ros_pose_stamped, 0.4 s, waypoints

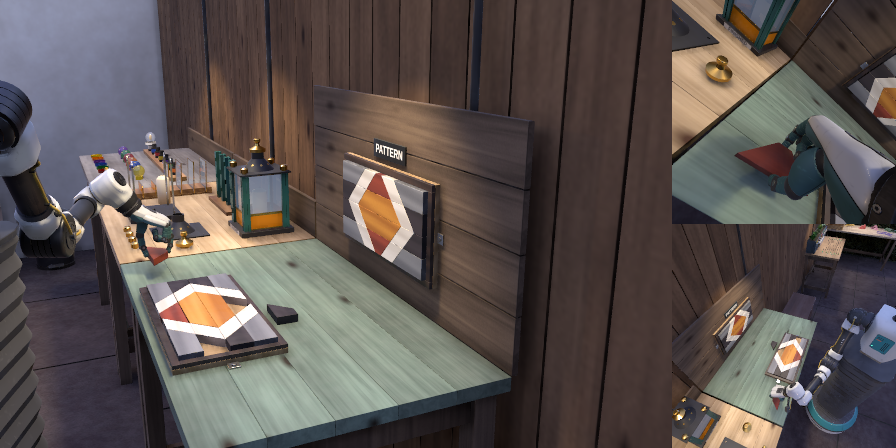R 562 -307 65, 1 -2 -100, 43 -90 2, 28, tips 15 16 124, 15 75 125, 7 43 67, -10 40 59, -21 40 54. Base. Camera -1192 -745 622, 96 -2 -27, -3 -100 -1
pose: {position: {x: 0.5618, y: -0.3066, z: 0.0651}, orientation: {x: 0.975, y: 0.222, z: 0.001, w: 0.012}}
gripper: {position: 0.0277}
thumb: {thumb_x: 0.0150, thumb_y: 0.0164, thumb_z: 0.1244}
index: {index_x: 0.0147, index_y: 0.0748, index_z: 0.1252}
middle: {middle_x: 0.0067, middle_y: 0.0433, middle_z: 0.0674}
ring: {ring_x: -0.0096, ring_y: 0.0399, ring_z: 0.0592}
little: {little_x: -0.0213, little_y: 0.0400, little_z: 0.0536}
base: {forward: 0.0000, left: 0.0000, turn_left: 0.000}

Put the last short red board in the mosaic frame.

pose: {position: {x: 0.5345, y: -0.3406, z: 0.0660}, orientation: {x: 0.942, y: 0.334, z: 0.001, w: 0.010}}
gripper: {position: 0.0130}
thumb: {thumb_x: 0.0170, thumb_y: 0.0391, thumb_z: 0.1202}
index: {index_x: 0.0174, index_y: 0.0526, index_z: 0.1201}
middle: {middle_x: 0.0067, middle_y: 0.0443, middle_z: 0.0637}
ring: {ring_x: -0.0105, ring_y: 0.0417, ring_z: 0.0567}
little: {little_x: -0.0213, little_y: 0.0412, little_z: 0.0512}
base: {forward: 0.0001, left: -0.0002, turn_left: 0.000}
